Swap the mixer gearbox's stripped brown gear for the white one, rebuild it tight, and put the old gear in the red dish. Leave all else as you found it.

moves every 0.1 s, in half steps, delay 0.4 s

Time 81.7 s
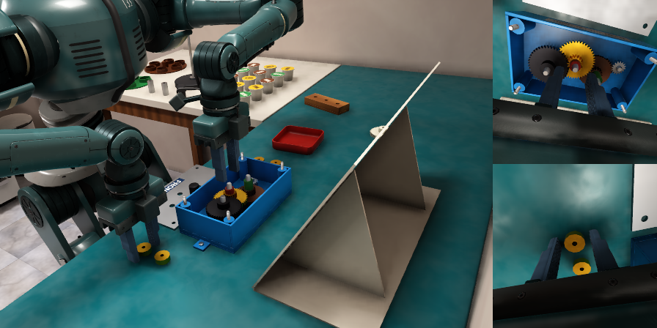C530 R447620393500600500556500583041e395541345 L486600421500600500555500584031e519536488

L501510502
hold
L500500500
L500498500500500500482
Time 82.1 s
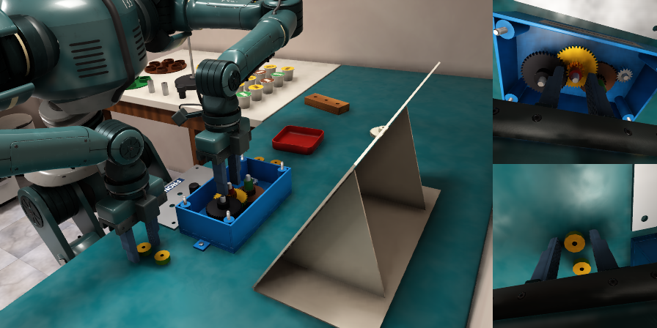C530 R447620393500600500556500583041e395541345 L486607421500600500555500584031e519540487

hold
L500500500
hold
hold
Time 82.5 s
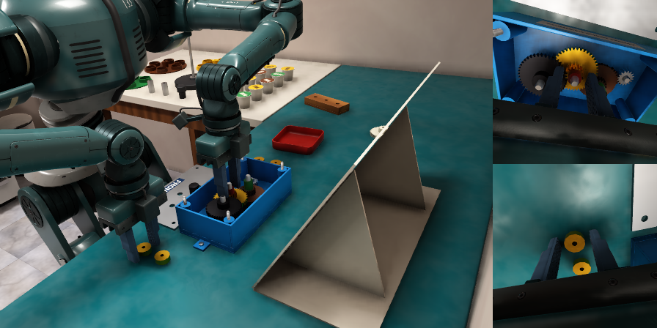C530 R447620393500600500556500583041e395541345 L486608421500600500555500584031e519540487

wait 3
R500480500 L500480500
R501456502500500500491 L501458502
R503430503e497462497 L504444513
R507414504 L506446529
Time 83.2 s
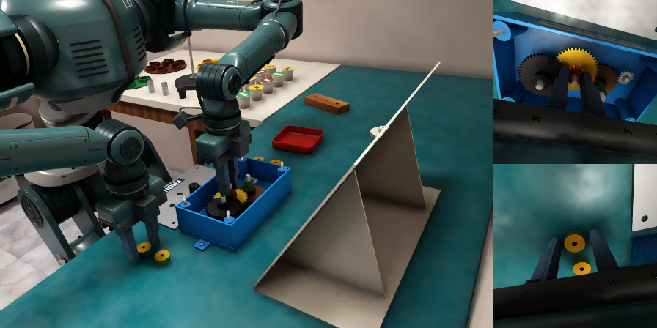C530 R447620393500600500556500583041e395541345 L486608421500600500555500584017e519540487

R518410512 L514464563
R529420521 L520484592
R547446532 L525494607
R562474543 L523500610
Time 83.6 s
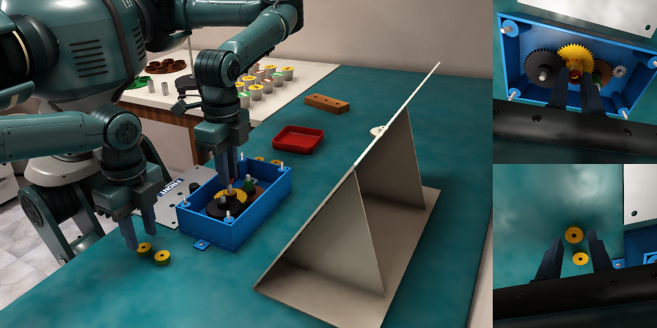C530 R448611394500600500556500583031e394537344 L486601422500600500555500584017e520536489

R575494551e599490532 L524502612
R582500555e604492543 L526502611
R584500559e597492547 L526500611
R584500559e593498555 L525502609
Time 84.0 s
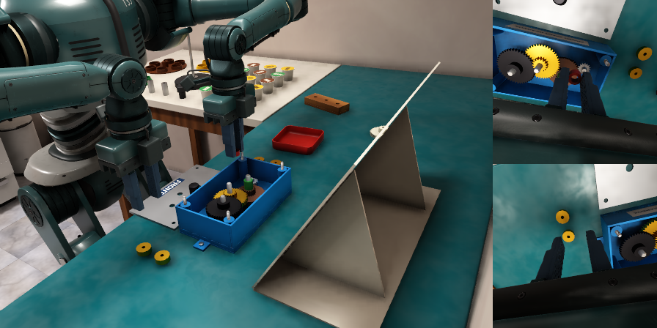C530 R454594398500600500556500583032e401529346 L490595440500600499555501584017e524533506

R583500557 L521520602
R583502557 L520540590
R578508555 L513564561e469520565
R568514547 L507580533
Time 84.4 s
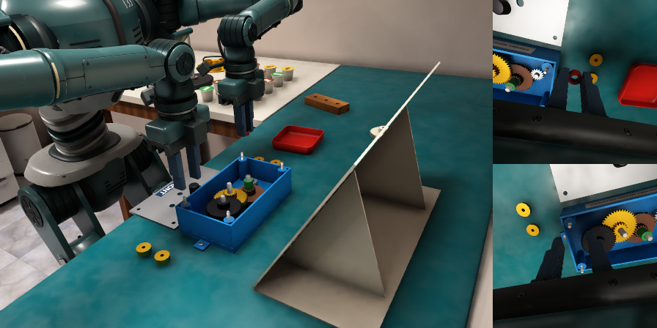C530 R471594410500600500556500583032e422528354 L495595463500600499555501584017e523534533

R546520530 L503572512
R525524516 L501550504
R510516505 L500524500
L500508500
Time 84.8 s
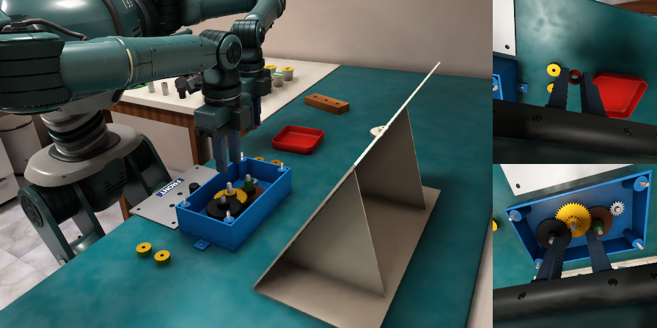C530 R489594422500600500556500583032e439529367 L499604482500600500555500584017e516537554

hold
hold
R500516500 L499514498
R498534501 L499526498
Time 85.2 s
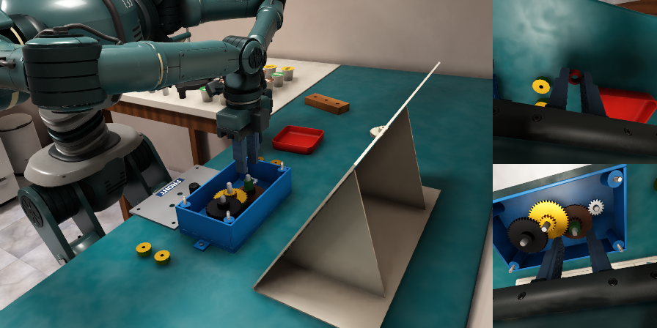C530 R495598426500600500556500583032e445532373 L500615484500600500555500584017e515541555

R498544501 L499526498
R500542500 L500518500
R500532500 L500510500
R500522500 L500506500
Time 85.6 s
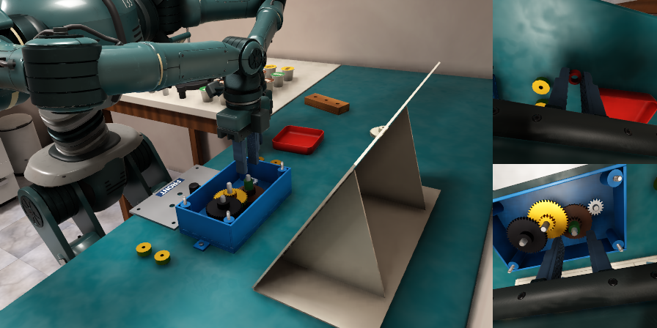C530 R496599426500600500556500583032e445532372 L500616484500600500555500584017e516542554

R500510500
hold
hold
R500500500500498500482 L500502500500498500514
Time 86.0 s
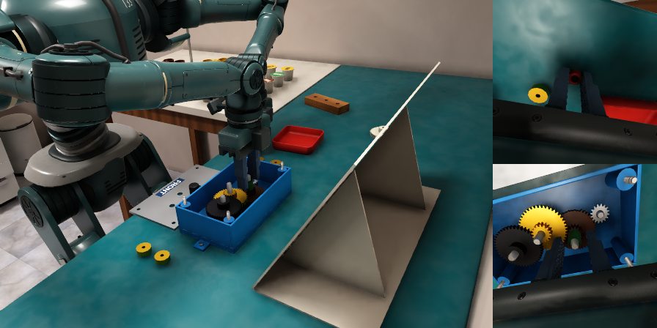C530 R495608426500600500556500583032e445537373 L500620484500600500555500584017e516544553

hold
hold
hold
L500500500
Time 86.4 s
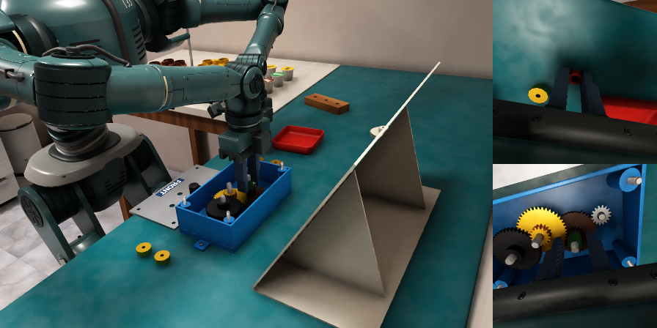C530 R495609426500600500556500583031e445537373 L500620484500600500555500584017e516544553

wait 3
R500480500 L500478500
R500460500 L500452500500502500507
R499444498 L499424496
R494442493 L497406490500500500500
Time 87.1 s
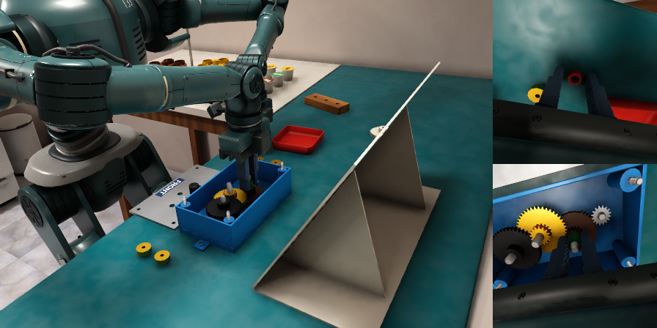C530 R495609426500600500555500584017e445537373 L500621484500600500554500584031e516544553

R479452471e494482493 L495406476e510460483
R464466446e456478454 L493420460e521460457
R449484423e437480441 L486450435
R442496415 L482480416
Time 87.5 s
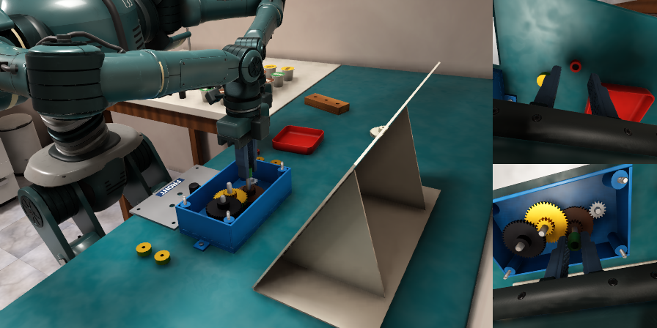C530 R495600426500600500555500584017e445534372 L499609483500600500555500584038e515541555

R440500413 L478496402
R440500413 L477500396
R439500411 L476500395
R439500411 L476500395e505498386
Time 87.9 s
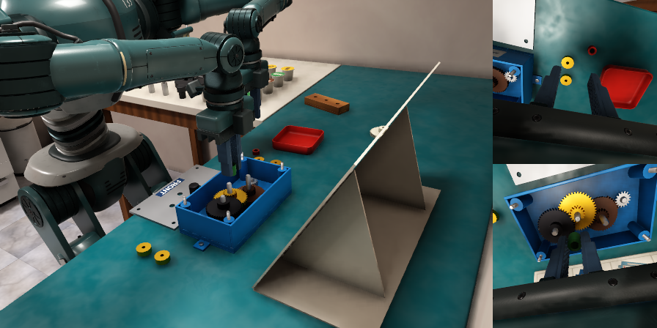C530 R486594414501600500555499584017e436529363 L497594472500600500555500584038e519533546

R440500413 L476500395e495496389
R440504415 L476500395e486498392
R446524422 L478500394e479502398
R456546434 L478500394e472502402
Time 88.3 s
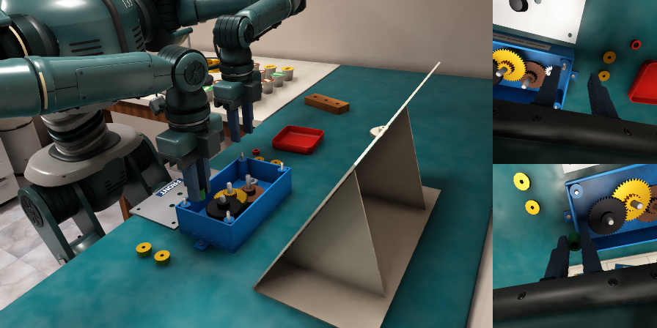C530 R473594395501600500555499584017e416529351 L492594450500600500554500584038e525533520

R471566456 L478504400
R483576478498502501500 L481512414
R493566491 L489520439
R499546498 L494524466
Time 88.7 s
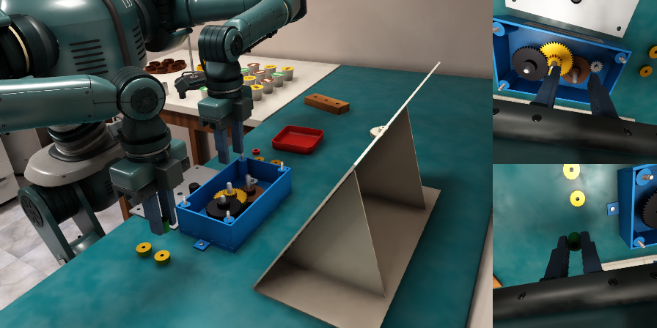C530 R461597377500600500555499584017e396531345 L487594427500600500554500584038e522532496

R501522502 L499518488
R501506502
L502500499
hold
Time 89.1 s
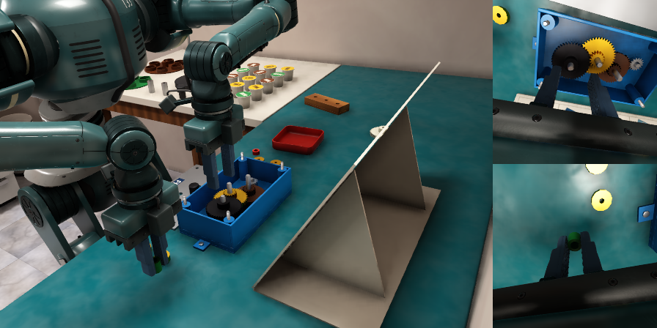C530 R458612373500600500556500583017e391537344 L483597411500600500554500584038e515534479

R500502500 L500502500
R500514500 L500514500
R502526499 L500528500
R502526499 L500538500
R499520498 L500540500
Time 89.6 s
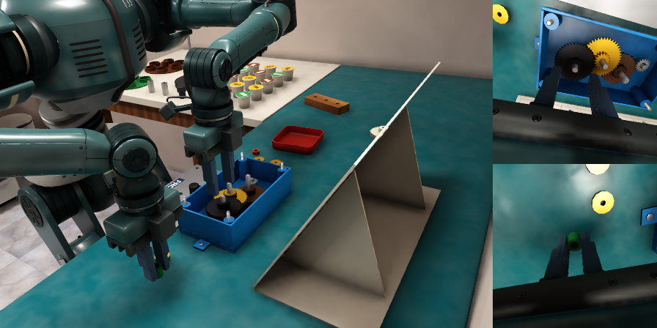C530 R458613373500600500556500583017e392538344 L483599410500600500554500584038e514535478

Re504498501 L500530500
R500504500 L500520500
L500510500
hold
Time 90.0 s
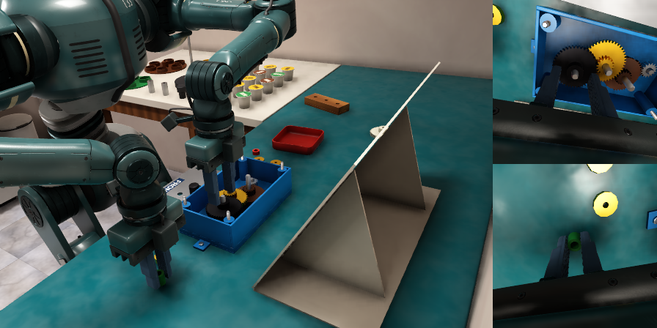C530 R458618373500600500556500583017e393540344 L483605410500600500554500584038e514538478

hold
R500500500500500500514 L500500500500500500478
hold
hold
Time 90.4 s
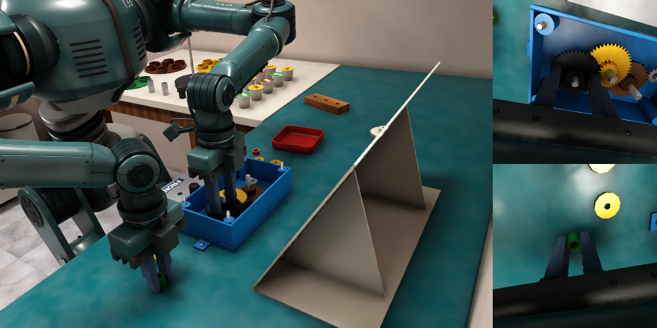C530 R458619373500600500556500583017e393540344 L483609410500600500554500584038e514541477

hold
hold
hold
hold
hold
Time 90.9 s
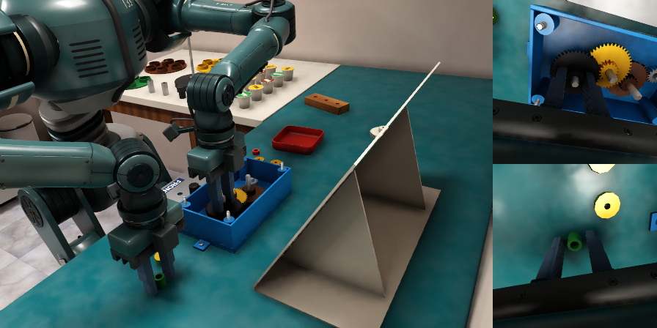C530 R458619373500600500556500583031e393540344 L483609410500600500554500584024e514541477

L500480500
R500496500 L500460500
R500476500 L502444501
R501452502500500500507 L504442505
R504424505 L521448521
R507406510 L541462540
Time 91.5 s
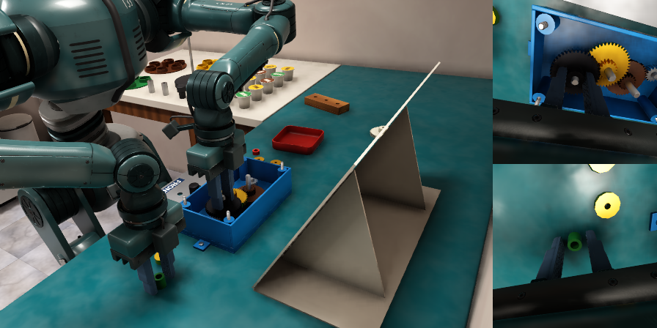C530 R458619373500600500556500583031e393540344 L483606410500600500555500584023e514540477

R515408525 L558480558
R524426541e535464507 L567492568
R537458562 L573498573
R546484580 L573500573
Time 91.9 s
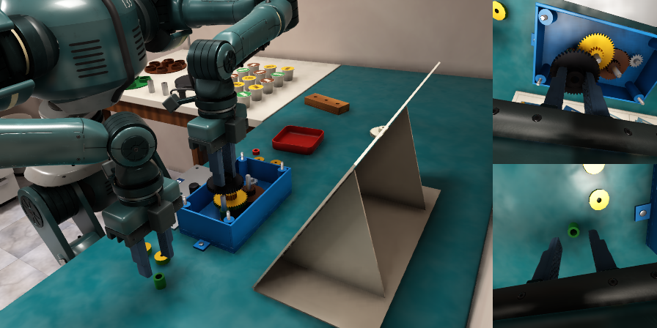C530 R458607373500600500556500583038e392536344 L486595413500600500555500584023e515534480

R551498591 L573500573
R556500594 L573500573
R557500596e598494543 L573500573
R554502595e594494552 L573500573e503496582
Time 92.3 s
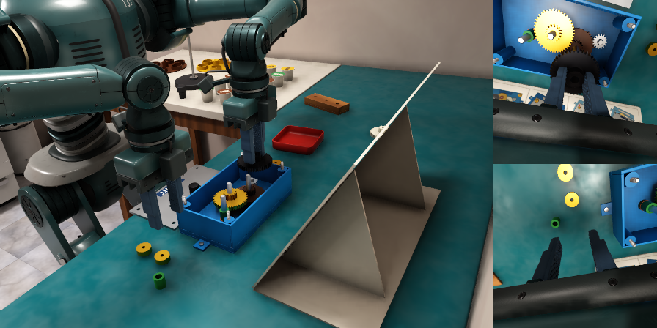C530 R465593384500600500556500583038e399529346 L501593428500600500554500584023e522533497

R551506590e586500554 L573498573e497496576
R546510580502498499500e573506552 L570504569500500500500e493502571
R533520557 L561526561e492514560
R520524532 L552548552e493518541
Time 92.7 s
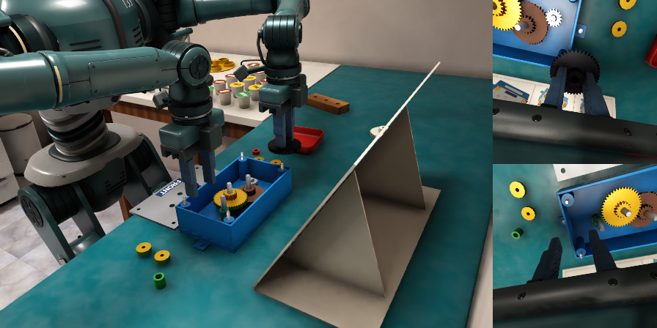C530 R477593404500600499556501583038e420528353 L517594443500600500555500584023e525533516

R508516512 L533566534
L515574516
L505562505
L502540499
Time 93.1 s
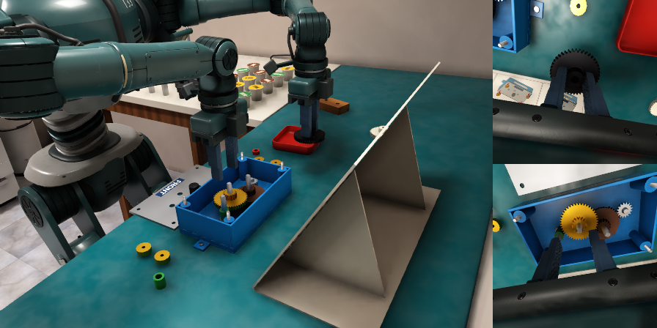C530 R485597419499600500555500584038e436529363 L531598458500600499555501584023e524534531

L499518498
R500500500
hold
hold
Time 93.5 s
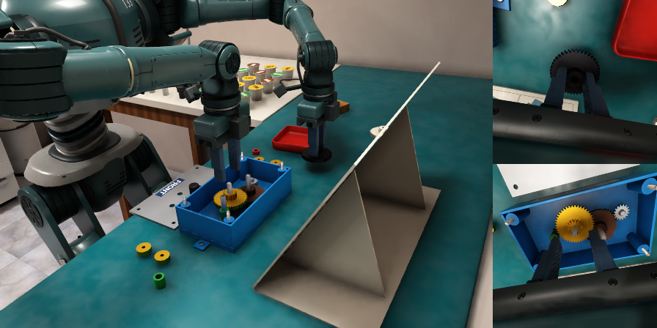C530 R486598420500600500555500583038e437530365 L535612461500600500555500584023e523540534

R500518500 L500512500
R500538500 L498524501
R500548500 L498526501
R500548500 L500518500
R499538498 L500510500
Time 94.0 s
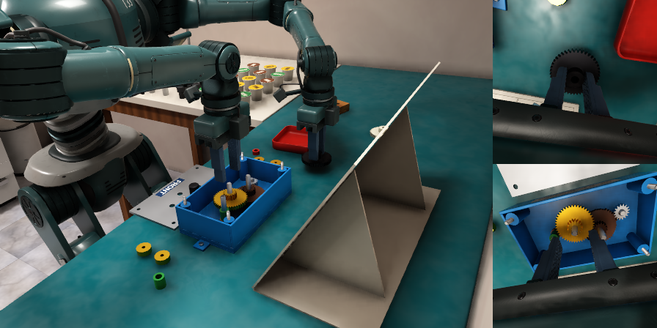C530 R486598420500600500555500583038e437530365 L534613461500600500555500584023e523541533

R499526498
R500512500
hold
hold
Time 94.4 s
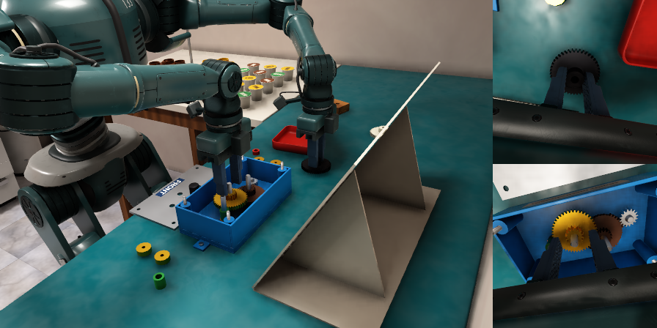C530 R486607420500600500555500584038e438535365 L534618461500600500555500584023e523543532

R500500500500500500477 L500500500500500500514
hold
hold
hold
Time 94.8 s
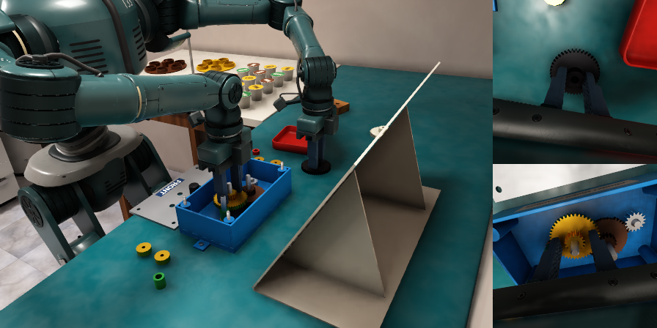C530 R486611420500600500555500584038e438537365 L534619461500600500555500584023e523543532

hold
hold
R500480500 L500480500
R500458500 L500454500
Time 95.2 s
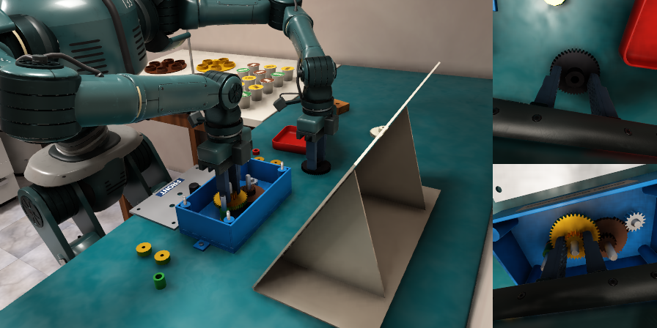C530 R486611420500600500555500584023e438537365 L534619461500600500555500584037e523543532

R500442500 L497426497
R498438499 L490410493
R490442486 L479412483
R475452470 L465428473
R455470446 L447458455e507478459
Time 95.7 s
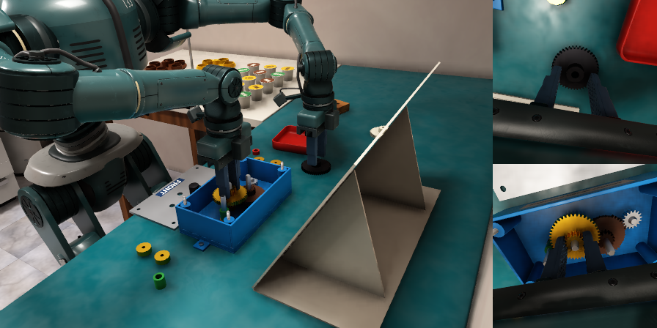C530 R486607420500600500555500584023e438535365 L534614461500600500555500584037e523542533

R438486430 L433484442e508486441
R431496420 L425498434e507494429
R429500420 L420500431e504494426
R429500420 L418500432e500498419
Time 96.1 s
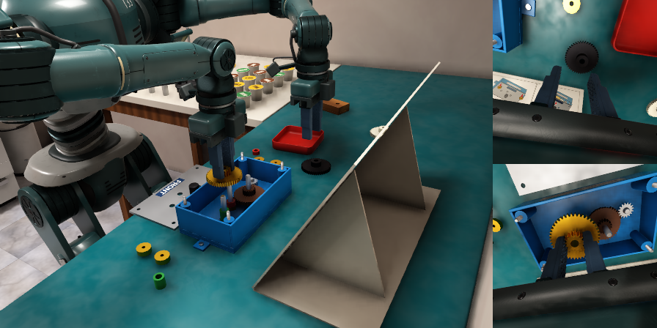C530 R483595417500600500555500583023e434529362 L530596458500600500555500584037e524535532

R432498422 L420500431
R435498425 L425506436
R441498434 L434512444
R456498448e427498492 L454518461
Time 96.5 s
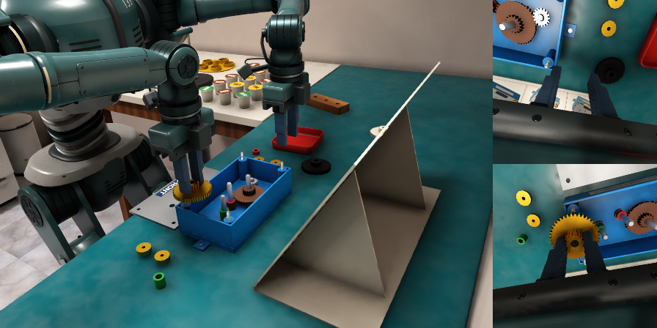C530 R469593401500600500555500584023e414529350 L514594444500600500555500584037e525533518

R472498467 L476524480
R485498484 L491518492
hold
hold
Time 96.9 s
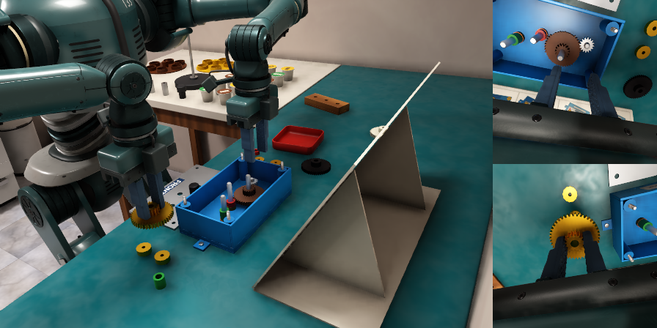C530 R455593385500600500555500583023e392530345 L498595430500600500554500584037e523534501

hold
L501520502
L501544502
L500556500
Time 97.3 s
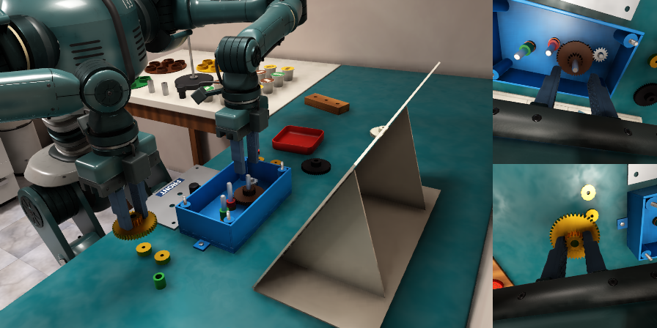C530 R451593380500600500555500584023e386530344 L495599427500600500555500584037e522536497

L500556500
L500546500
L500532500
L500516500
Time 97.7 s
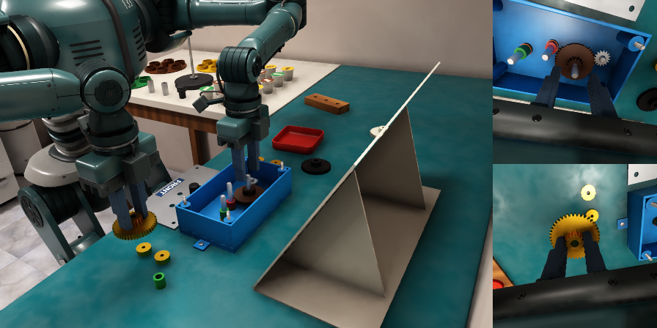C530 R451593380500600500555500583023e386530344 L495605428500600500554500584037e522538497

hold
hold
L501500502500500500481
hold
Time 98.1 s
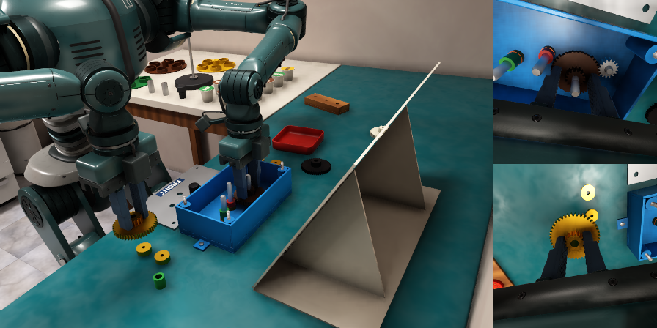C530 R451593380500600500555500583023e386530344 L495614427500600500555500584037e522543496

hold
hold
hold
hold
hold
